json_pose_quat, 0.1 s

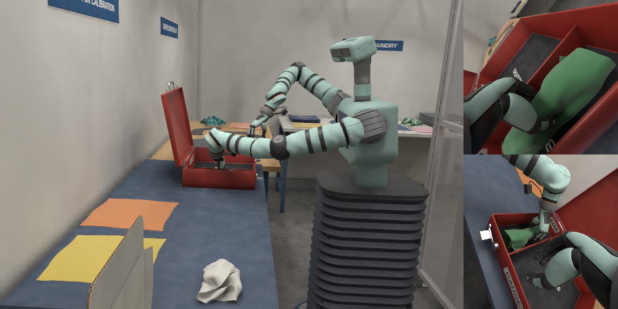R 432 -137 176, -8 -4 -100, 89 44 -8, 23, tips 12 21 104, 18 57 105, 3 58 105. L 585 -33 30, 1 6 -100, 5 100 6, 16, tips 14 -23 104, 17 -53 104, 4 -51 104. Base. Camera 457 1657 528, 5 -97 -23, -100 -6 4
{"right": {"position": [0.432, -0.137, 0.176], "rotation": [0.023, -0.527, -0.849, 0.035], "gripper": 0.023, "thumb": [0.012, 0.021, 0.104], "index": [0.018, 0.057, 0.105], "middle": [0.003, 0.058, 0.105]}, "left": {"position": [0.585, -0.033, 0.030], "rotation": [0.002, 0.023, 0.999, 0.028], "gripper": 0.016, "thumb": [0.014, -0.023, 0.104], "index": [0.017, -0.053, 0.104], "middle": [0.004, -0.051, 0.104]}, "base": [0.000, 0.000, 0.000]}

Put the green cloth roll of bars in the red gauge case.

{"right": {"position": [0.433, -0.137, 0.176], "thumb": [0.013, 0.021, 0.104]}, "left": {"position": [0.586, -0.033, 0.031], "rotation": [0.001, 0.024, 0.999, 0.025], "gripper": 0.001, "thumb": [0.017, -0.061, 0.085], "index": [0.016, -0.029, 0.094], "middle": [0.004, -0.042, 0.099]}}
